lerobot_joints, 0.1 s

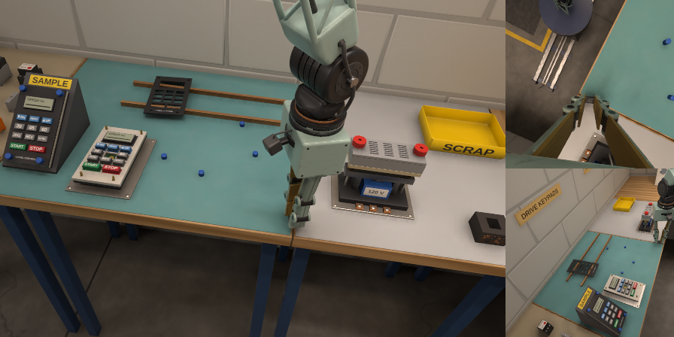R joints 47 39 115 1 27 -157, 500 -509 37, 0 0 -100, 95 33 0, 21. Torso joints 146. Camera -35 -448 669, 71 5 -70, 13 -99 6
{"j1.pos": 47.4, "j2.pos": 38.5, "j3.pos": 114.5, "j4.pos": 0.5, "j5.pos": 26.9, "j6.pos": -157.0, "grip.pos": 12, "t1.pos": 145.7}

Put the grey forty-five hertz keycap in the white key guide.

{"j1.pos": 47.4, "j2.pos": 37.7, "j3.pos": 114.5, "j4.pos": 0.5, "j5.pos": 27.8, "j6.pos": -156.4, "grip.pos": 9, "t1.pos": 145.8}
